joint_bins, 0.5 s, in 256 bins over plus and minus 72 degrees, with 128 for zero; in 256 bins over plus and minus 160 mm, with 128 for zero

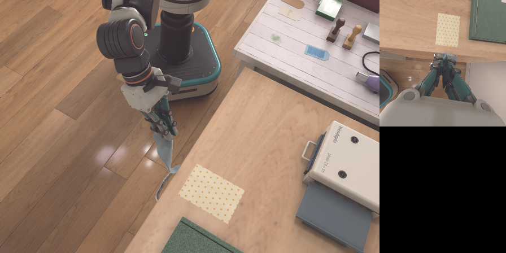R joints 26 62 120 26 78 -67, 847 -276 881, 37 29 -88, 62 -79 -1, 6. Torso joints 92. Camera 1247 -397 1603, -47 22 -86, 26 96 10

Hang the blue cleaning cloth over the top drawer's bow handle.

126 139 123 127 127 130 12 128
